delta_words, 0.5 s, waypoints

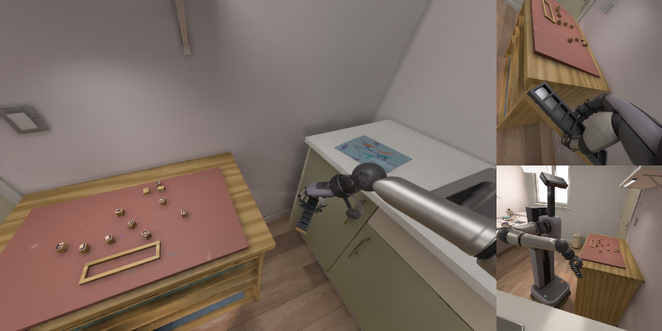R 200 467 345, 0 100 0, -84 0 55, 28, tips 13 18 105, 20 58 106, 6 59 105, -8 36 47. Base. Head 0 40. Camera 1396, 0 64 76, 100 0 0

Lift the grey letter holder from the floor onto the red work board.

R up 40 close 15t501510498i499495499m500496499r500499501 E500500
